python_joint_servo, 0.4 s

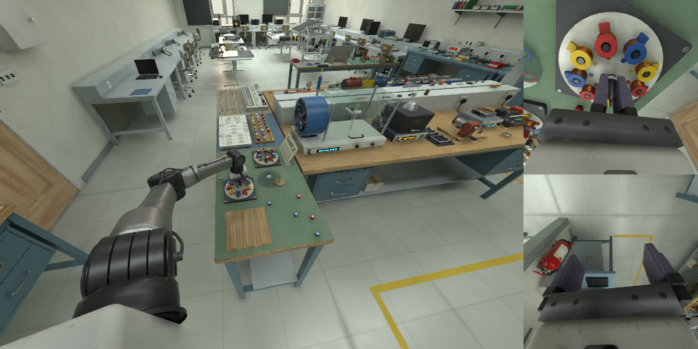R joints 10 112 3 107 115 -96 17, 363 -513 477, 0 0 -100, 0 100 0, 94. L joints -16 63 15 71 66 -80 68, 302 727 47, -1 -1 -100, -100 -4 1, 12. Torso joints 464. Base. Head 69 45. Camera 189 77 753, 25 67 -70, 93 -36 0
right.servo_j([0.169, 1.955, 0.060, 1.866, 2.004, -1.677, 0.296])
right.gripper.move(0.094)
left.servo_j([-0.273, 1.100, 0.255, 1.234, 1.159, -1.392, 1.188])
left.gripper.move(0.012)
torso.move(0.464)
base.move(0.000, 0.000, 0.000)
head.move(1.206, 0.778)

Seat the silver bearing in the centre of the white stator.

right.servo_j([0.166, 1.959, 0.065, 1.859, 2.007, -1.680, 0.291])
left.servo_j([-0.233, 1.068, 0.205, 1.193, 1.129, -1.350, 1.172])
torso.move(0.463)
